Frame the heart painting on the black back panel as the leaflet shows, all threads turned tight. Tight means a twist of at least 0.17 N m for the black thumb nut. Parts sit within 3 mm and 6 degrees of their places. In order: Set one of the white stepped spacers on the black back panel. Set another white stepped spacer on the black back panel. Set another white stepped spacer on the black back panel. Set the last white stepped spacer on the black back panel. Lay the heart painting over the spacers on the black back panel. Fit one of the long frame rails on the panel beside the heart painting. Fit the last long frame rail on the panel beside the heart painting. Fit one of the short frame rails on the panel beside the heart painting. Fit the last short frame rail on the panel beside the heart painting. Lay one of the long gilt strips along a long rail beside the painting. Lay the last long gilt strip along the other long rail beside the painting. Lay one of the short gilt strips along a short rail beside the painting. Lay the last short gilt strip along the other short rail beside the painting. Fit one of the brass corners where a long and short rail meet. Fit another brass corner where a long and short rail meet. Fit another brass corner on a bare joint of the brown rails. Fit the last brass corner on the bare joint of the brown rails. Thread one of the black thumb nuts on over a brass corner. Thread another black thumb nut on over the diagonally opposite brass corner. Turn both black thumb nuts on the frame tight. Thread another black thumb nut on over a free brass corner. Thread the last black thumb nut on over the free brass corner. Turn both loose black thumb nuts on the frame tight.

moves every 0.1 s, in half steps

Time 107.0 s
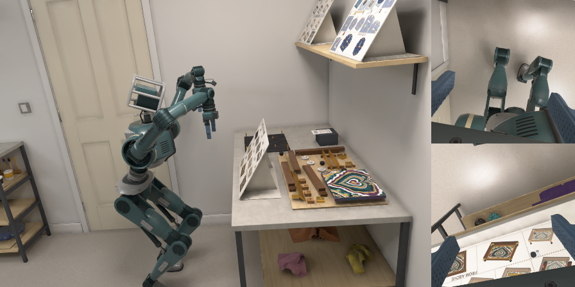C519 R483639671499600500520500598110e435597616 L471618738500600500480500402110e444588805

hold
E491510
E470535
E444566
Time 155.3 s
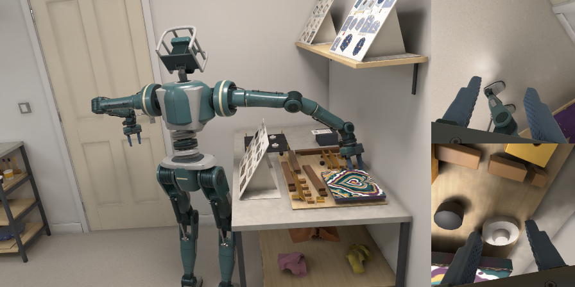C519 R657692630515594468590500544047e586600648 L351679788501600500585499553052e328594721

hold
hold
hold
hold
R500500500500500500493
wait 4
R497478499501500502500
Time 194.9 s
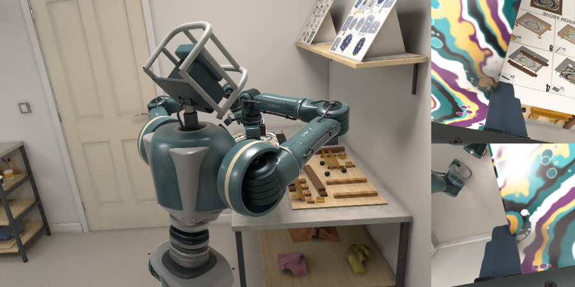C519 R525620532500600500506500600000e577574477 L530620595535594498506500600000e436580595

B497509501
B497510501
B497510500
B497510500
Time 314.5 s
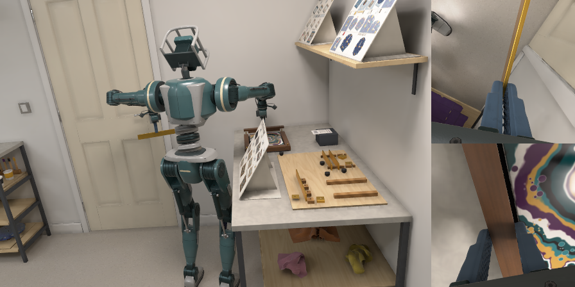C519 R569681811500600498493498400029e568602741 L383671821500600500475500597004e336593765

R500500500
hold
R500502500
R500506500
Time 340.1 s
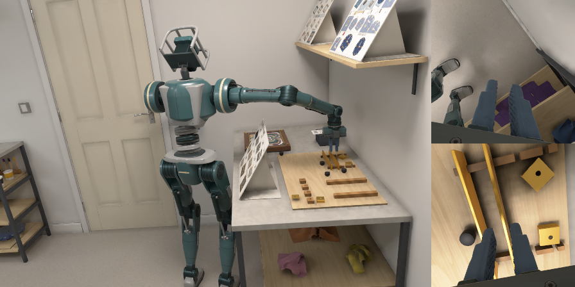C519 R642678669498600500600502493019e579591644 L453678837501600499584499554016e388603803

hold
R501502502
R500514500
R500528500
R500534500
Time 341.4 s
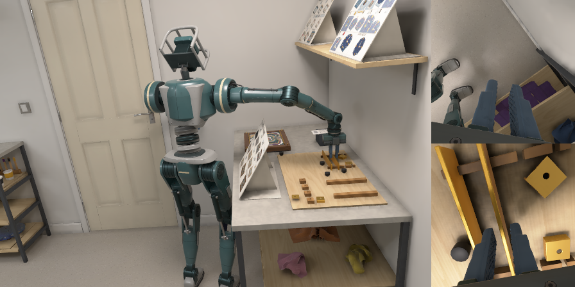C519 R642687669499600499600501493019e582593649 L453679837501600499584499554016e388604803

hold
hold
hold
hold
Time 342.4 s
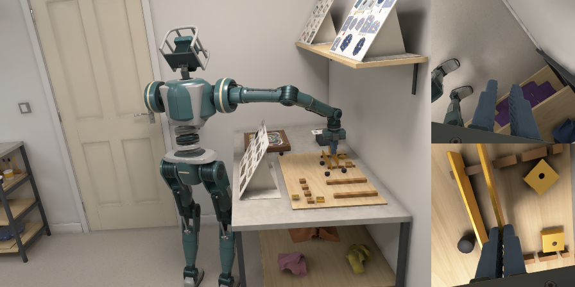C519 R641680670499600499600501492004e580591646 L453679837501600499584499554016e388604803

R470436561500518500500e485494470
R454454590499528498500e491500484
R442476608500536500500
R436490619500538500500
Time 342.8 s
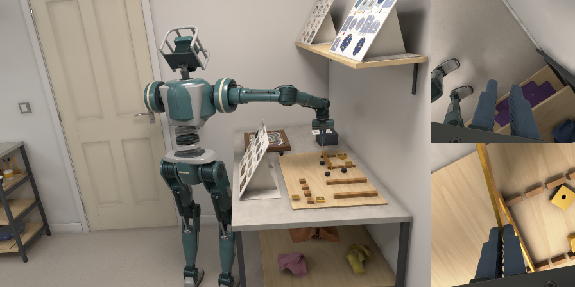C519 R631671690500600499596500471004e579591643 L453678837501600499584499554016e388604803

R433498623500538500500
R429506622501540502500
R426510621502542504500
R430508620502542504500
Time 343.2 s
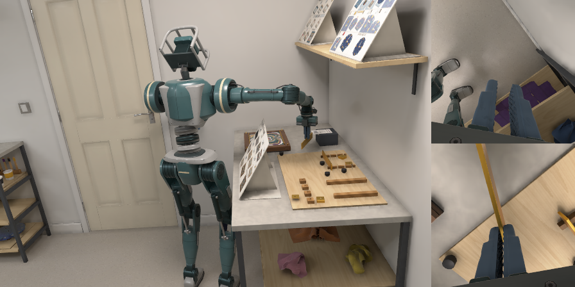C519 R616672716499600499583500444004e583592652 L453679837501600499584499554016e388604803

R434502620501540502500
R436500619500540500500
R437498617499540498500e521506589
R435498617500540500500
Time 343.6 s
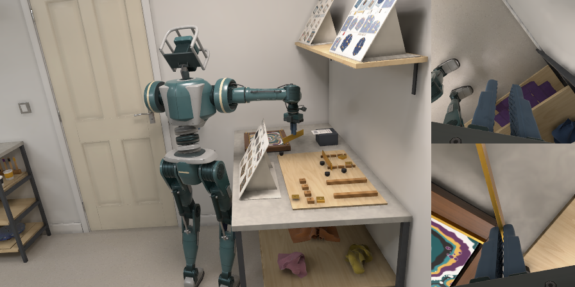C519 R603673741499600499564500423004e588595669 L453678837501600499584499554016e388603803

R437496621502542499500
R436500619500542500500
R438500619500540500500
R436500619500540500500
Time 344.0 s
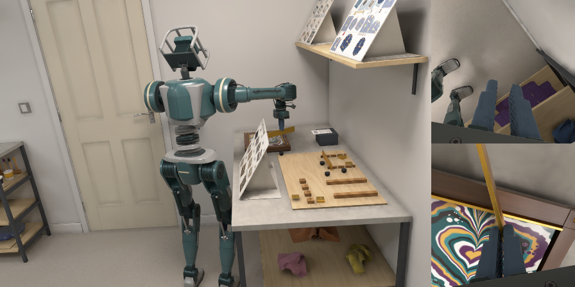C519 R590673767499600499538499408004e589597692 L453679837501600499584499554016e388603803

R435500617500540500500
R436500619500540500500e463504616
R438500619502538499500
R440502613501536497500
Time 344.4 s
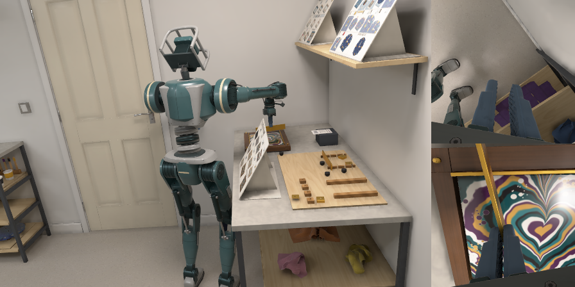C519 R577673792499600499510499401004e581599717 L453679837501600499584499554016e388604803

R444510601499534498500
R458518575500526500500
R474524546502516499500
R491518519502508499500
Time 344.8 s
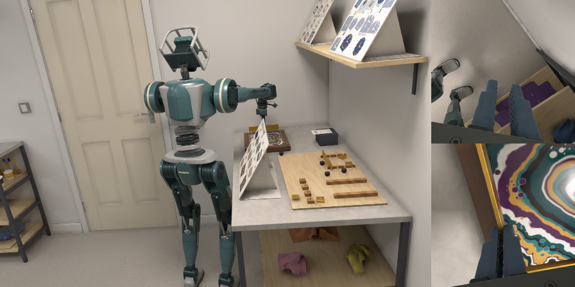C519 R569677806500600499494499400004e570602734 L453679837501600499584499554016e388604803

R499510507
hold
hold
hold
R501502497
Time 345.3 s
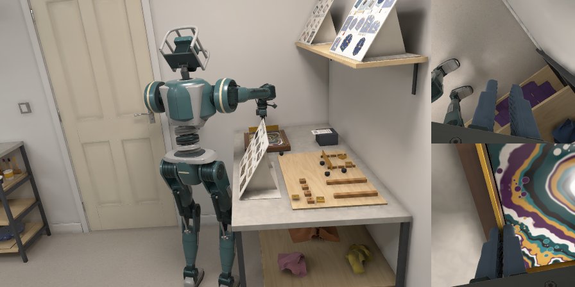C519 R569677806500600499493499400004e568603735 L453679837501600499584499554016e388604803

R502508499
R502512499
R500512500
R500510500
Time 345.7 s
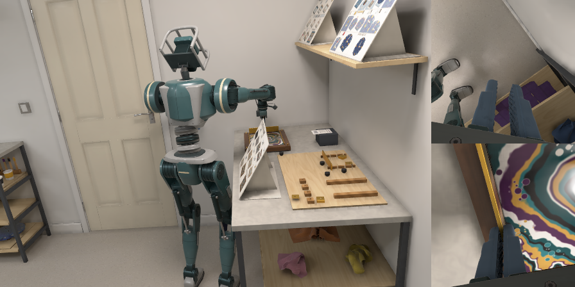C519 R569680806500600499493499400004e568604735 L453679837501600499584499554016e388604803

R500510500
R500510500
R500512500
R500512500
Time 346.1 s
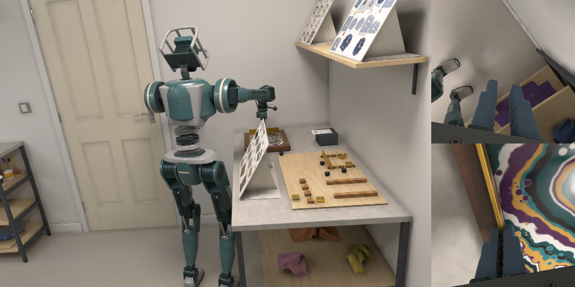C519 R569682806500600499493499400004e568605735 L453679837501600499584499554016e388604803

R500512500
R500510500
R500510500
R500510500
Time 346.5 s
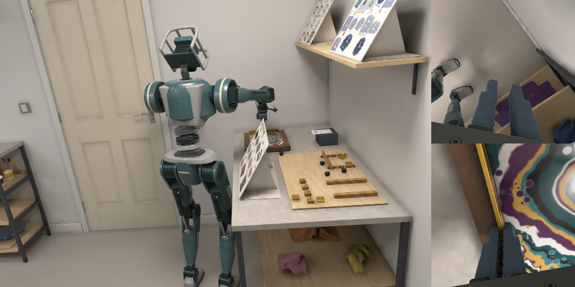C519 R569684806500600499493499400004e567607735 L453679837501600499584499554016e388604803

R500512500
R500512500
R500512500
R500510500
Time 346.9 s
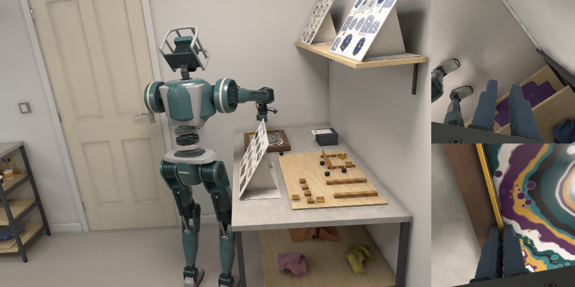C519 R569687806500600499493499400004e566608736 L453679837501600499584499554016e388604803

R500508500
hold
R500502500
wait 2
R500500500500500500512
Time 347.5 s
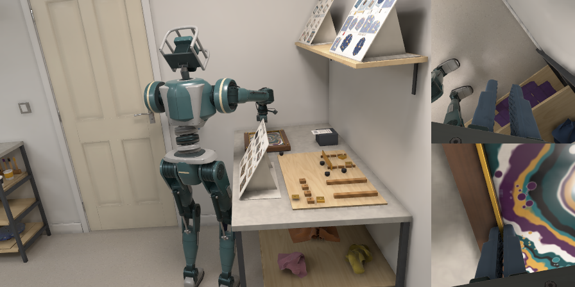C519 R569688806500600499493499400004e566609736 L453679837501600499584499554016e388604803

hold
hold
hold
hold
hold
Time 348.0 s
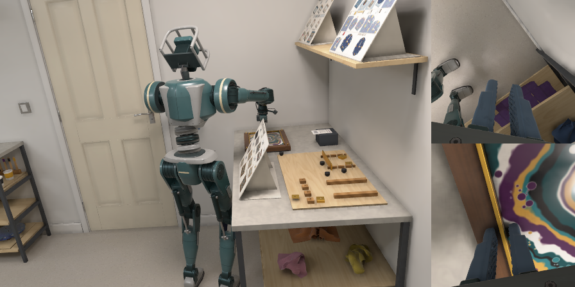C519 R569688806500600499493499400016e566609736 L453679837501600499584499554016e388604803

R506480489500496500500
R516460471500490500500
R532458438500478500503
R544470405500468500500
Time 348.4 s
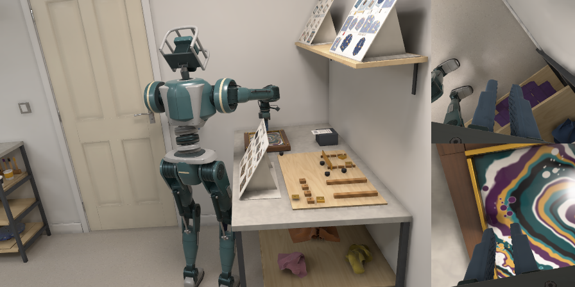C519 R574681797501600499504499400019e573604729 L453679837501600499584499554016e388604803

R555482385500464500500
R558492379498460501500
R559498376498458501500
R558500377498460501500
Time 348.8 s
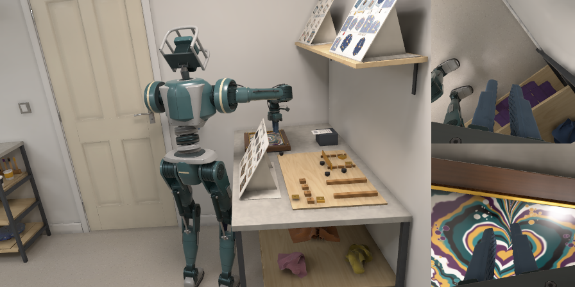C519 R585679772501600499533499406019e586600704 L453679837501600499584499554016e388604803

R559500374498460501500
R559500374498458501500
R561498373498458501500
R559498376500460500500
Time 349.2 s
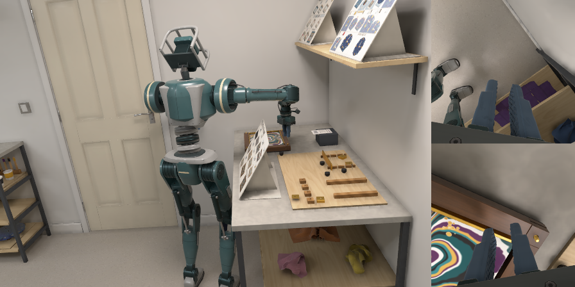C519 R598678745500600499559499420019e589597679 L453679837501600499584499554016e388604803

R560498378500460500500
R559498380498458501500
R555502380498458501500
R553506377501460502500
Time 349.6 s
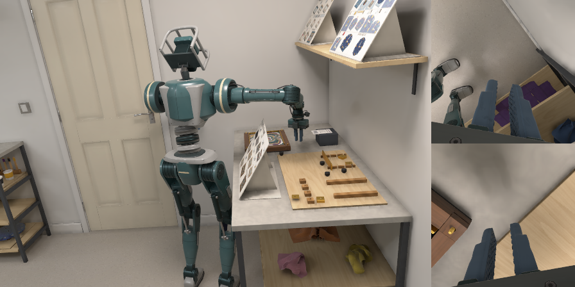C519 R610678719500600499581499441019e586594658 L453679837501600499584499554016e388604803

R554504378501460502500
R559500374500458500500
R561498375499458498500e468488442 Le499500498
R559498376499460498500
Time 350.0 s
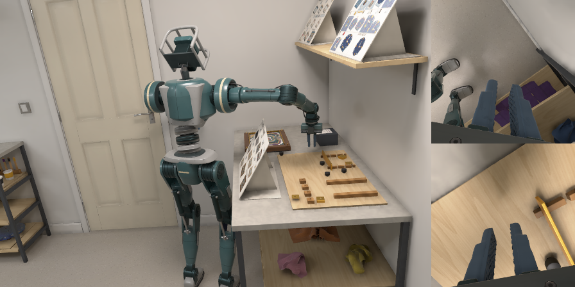C519 R622678693500600500594500467019e579590644 L453678837501600499584499554016e388604803

R556500384500460500500
R552500390498464501500
R539498415498472501500
R528498440500478500500
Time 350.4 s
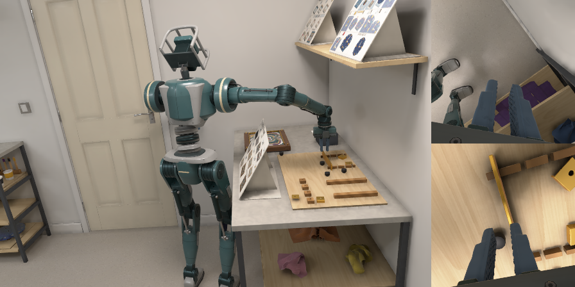C519 R631678672499600499599501490019e575589638 L453679837501600499584499554016e388604803

R515500469
R505500491499496498500
R500500500
hold
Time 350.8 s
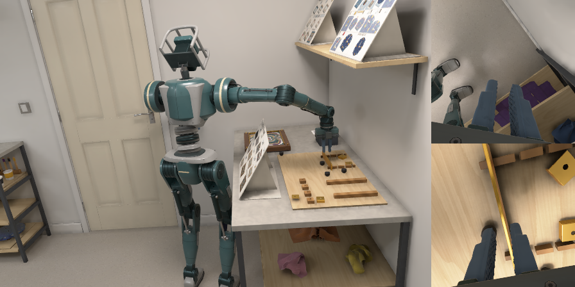C519 R632678669500600499600500493019e575589637 L453679837501600499584499554016e388604803

R500502500
R502514499
R502528499
R502532499
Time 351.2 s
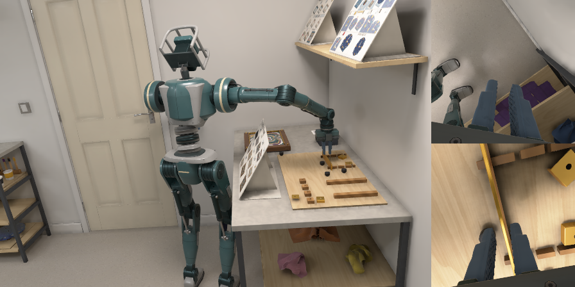C519 R633682669500600499600500493019e576589638 L453679837501600499584499554016e388604803

R500532500
R500524500
R500518500
hold
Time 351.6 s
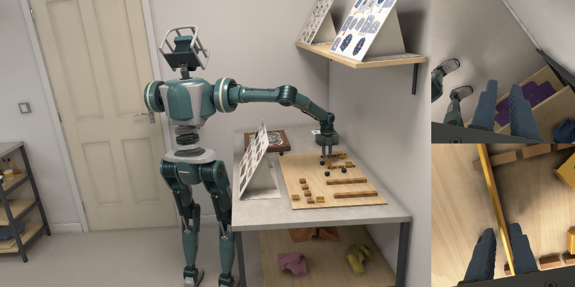C519 R633686669500600499600500493019e577590641 L453679837501600499584499554016e388604803

R500504500
hold
R500500500500500500481
hold
hold
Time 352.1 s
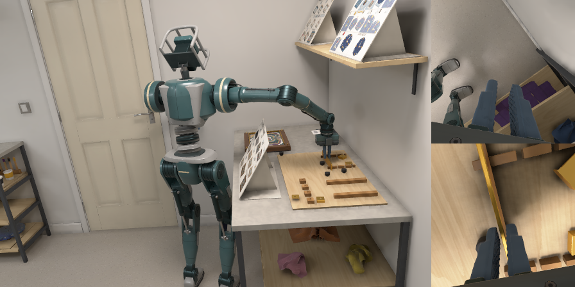C519 R633687669500600499600500493006e578590641 L453679837501600499584499554016e388604803

hold
hold
hold
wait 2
R499474503e488500483
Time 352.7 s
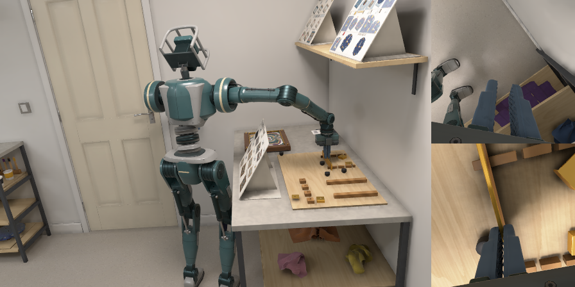C519 R633686669500600499600500493004e578590641 L453679837501600499584499554016e388604803

R494448507500504500500e481498471
R474434526500518500500
R452436551500532500500
R428456575500546500500
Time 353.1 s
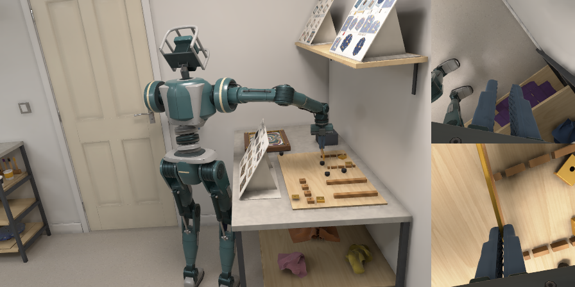C519 R626673677501600499597499477004e573588635 L453678837501600499584499554016e388604803

R413476590500556500500
R405492598500560500500e505500507
R404498601501562502500e514506518
R404500601501564502500e524512531
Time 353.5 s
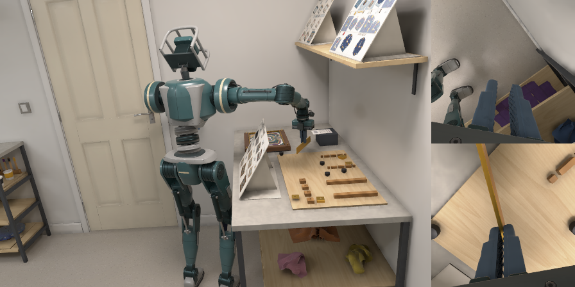C519 R606671698501600499579499438004e574588636 L453679837501600499584499554016e388604803

R404500601501564502500
R402502601500564500500
R400504600500564500500
R398504601501564502500
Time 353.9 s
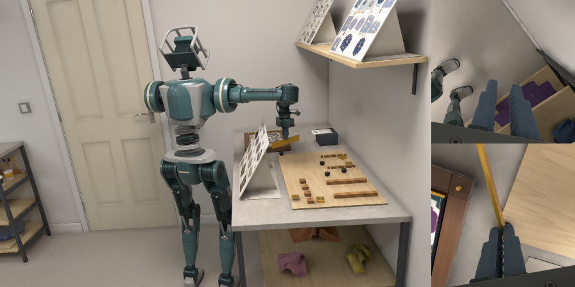C519 R586672719501600498543498410004e581591648 L453679837501600499584499554016e388604803

R399506598503564503500
R405508593502562504500
R417510584501556502500
R439516561500542500500
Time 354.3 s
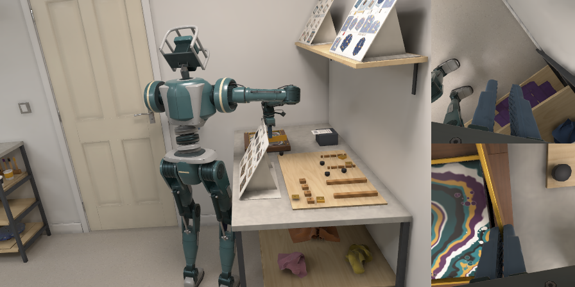C519 R567674738500600499502499400004e588596668 L453679837501600499584499554016e388604803

R462522538500528500500
R482518519e504504529
R494510507
R501502502502502499500
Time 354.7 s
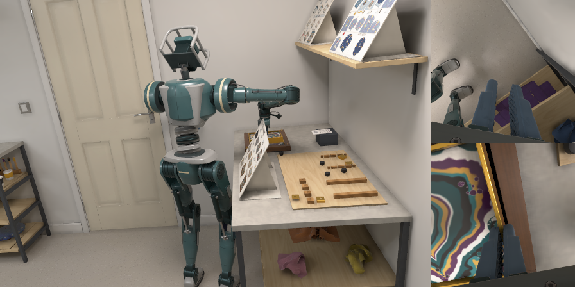C519 R564677742500600499494499400004e589598676 L453679837501600499584499554016e388604803

hold
R501500497500500500500
hold
R500500500
hold
R500500500
R502502499
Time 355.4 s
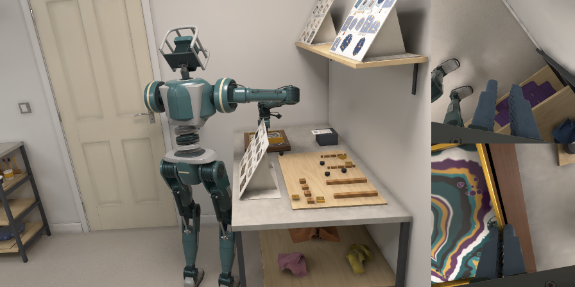C519 R564677742500600499493499400004e589598676 L453679837501600499584499554016e388604803

R504504498497500499500
R504504498
R502504499
R502504499
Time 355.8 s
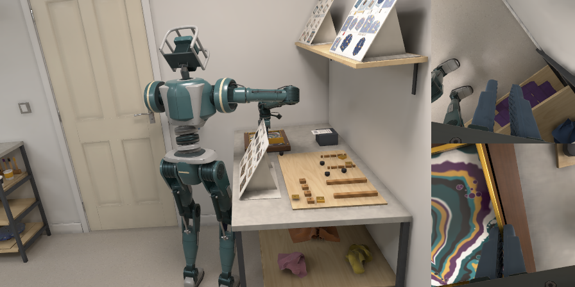C519 R564678741500600498493498400004e589598676 L453679837501600499584499554016e388604803

R500508500499502498500
R500510500
R500512500500500500500
R500510500
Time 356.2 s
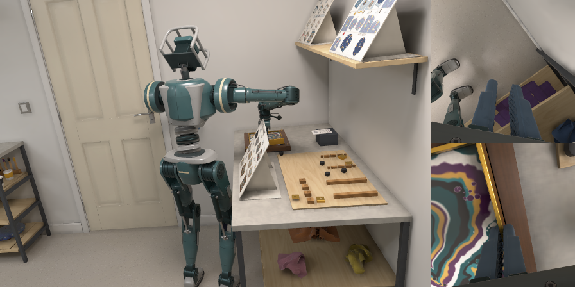C519 R564680741501600498493498400004e589599677 L453679837501600499584499554016e388604803

R500510500
R500510500
R500512500
R500512500
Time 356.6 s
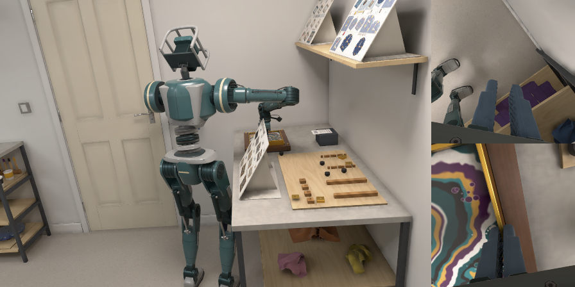C519 R564682741501600498493498400004e589600678 L453679837501600499584499554016e388604803

R500512500
R500510500
R500510500
R500510500
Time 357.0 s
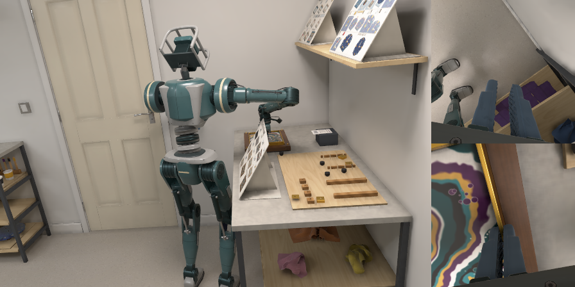C519 R564684741501600498493498400004e589600678 L453679837501600499584499554016e388604803

R500512500
R500512500
R500510500
R500506500
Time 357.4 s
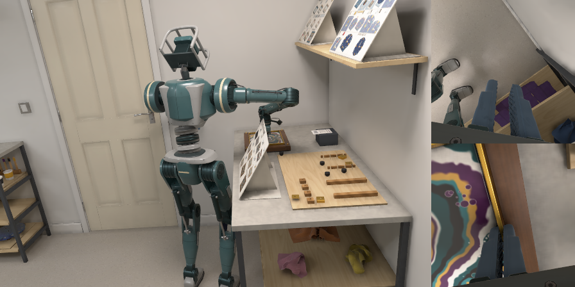C519 R564687741501600498493498400004e589601679 L453679837501600499584499554016e388604803

R500504500
hold
hold
R500502500499500498512
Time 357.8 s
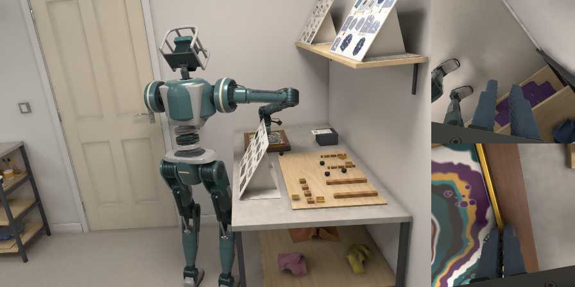C519 R564687741500600498493498400004e589601679 L453679837501600499584499554016e388604803

hold
hold
hold
hold
hold
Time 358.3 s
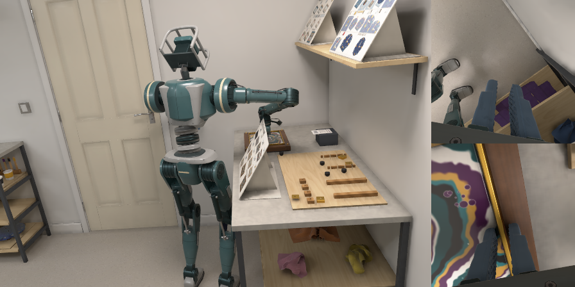C519 R564687741501600498493498400016e589601679 L453679837501600499584499554016e388604803

R511478491500494500500
R525460476500488500540
R551458452500476500540
R575470426500462500540
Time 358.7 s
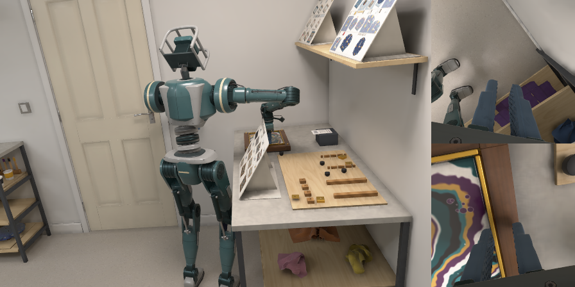C519 R570681736501600498502498400028e588598671 L453679837501600499584499554016e388604803

R589484413501456502540
R593496407501452502540
R596500406501450502540
R600500404500450500538
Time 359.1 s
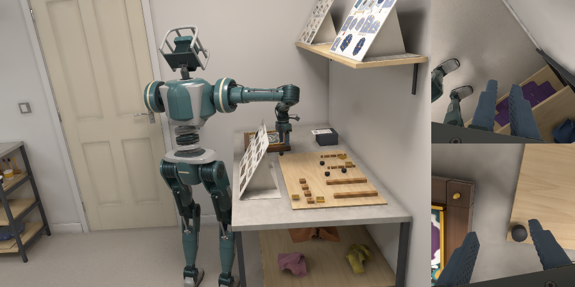C519 R589679717500600499536499407064e583591651 L453679837501600499584499554016e388604803

R600500404500450500500e472486440
R600500404500450500500
R598500405500450500500
R599500402500450500500
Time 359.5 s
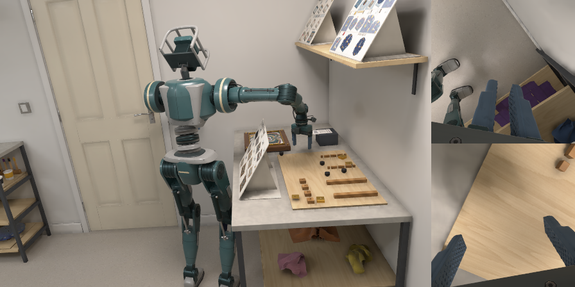C519 R610679696500600499566499425093e577588640 L453678837501600499584499554016e388604803

R600500404500450500500
R600502404500450500500
R598502405500448500500e504512505
R596502406499450498500
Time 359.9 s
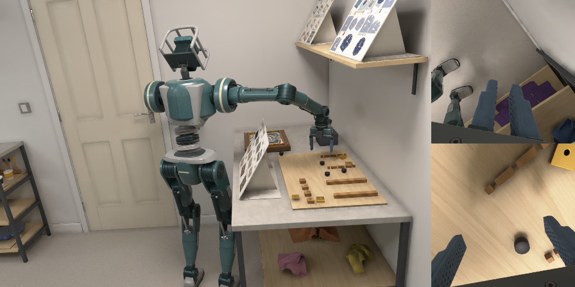C519 R631679676499600499588501453093e577589640 L453679837501600499584499554016e388604803

R593508412500452500500
R583514420500456500500
R562522442500466500500
R541524463499478498500
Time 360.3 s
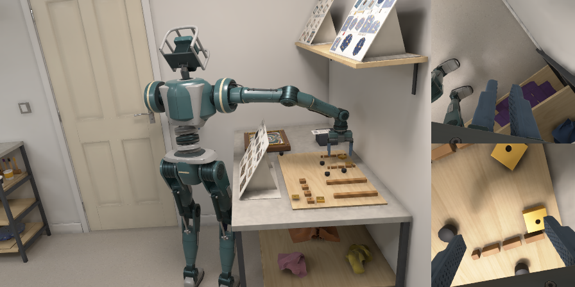C519 R647682659498600500598502481093e582593650 L453679837501600499584499554016e388604803

R520516485
R507506495499496498500
R502502499
hold
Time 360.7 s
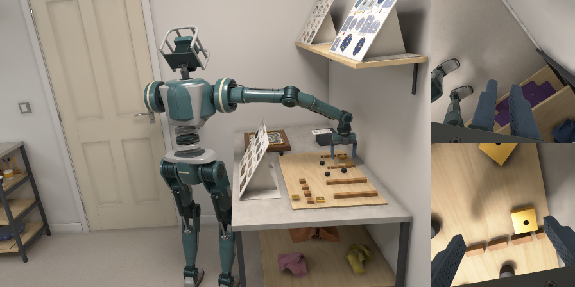C519 R650684657499600500599501486093e584595654 L453679837501600499584499554016e388604803

hold
hold
hold
R503510501
R507520501499500498500
